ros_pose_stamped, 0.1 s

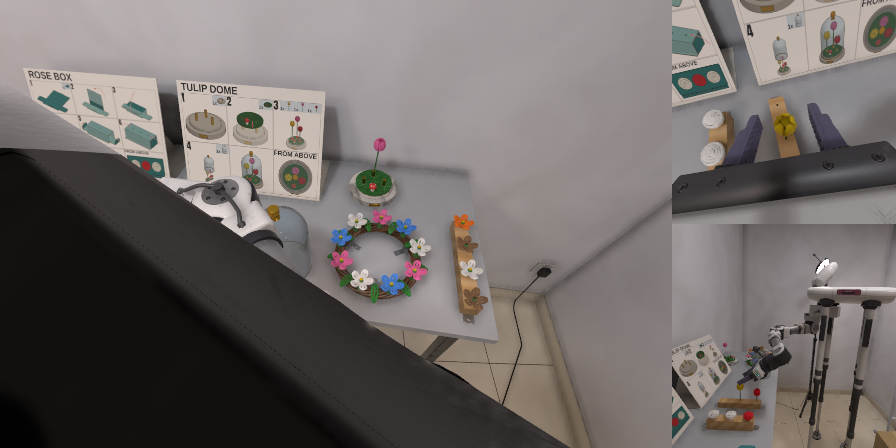R 362 685 147, 78 20 -59, 32 -94 11, 57. Base. Head 34 52. Camera 232 42 636, 51 35 -78, 56 -83 0
pose: {position: {x: 0.3624, y: 0.6854, z: 0.1470}, orientation: {x: -0.874, y: -0.172, z: -0.454, w: 0.025}}
gripper: {position: 0.0568}
base: {forward: 0.0000, left: 0.0000, turn_left: 0.000}
head: {pan: 0.599, tilt: 0.901}

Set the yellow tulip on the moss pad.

pose: {position: {x: 0.3685, y: 0.6872, z: 0.1320}, orientation: {x: -0.874, y: -0.172, z: -0.454, w: 0.025}}
gripper: {position: 0.0538}
